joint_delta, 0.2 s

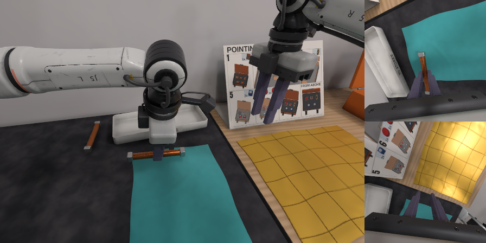R joints 107 15 -91 54 -79 103 -84, 578 -132 156, 0 0 -100, -83 -56 0, 34. L joints 103 28 -93 104 -92 98 2, 472 132 77, 21 19 -96, -93 -28 -25, 16. Torso joints 253. Base. Camera 157 14 418, 80 13 -59, 16 -99 0

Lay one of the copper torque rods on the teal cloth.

R499500500500500499500500 L493429498477507497570484 B500500500
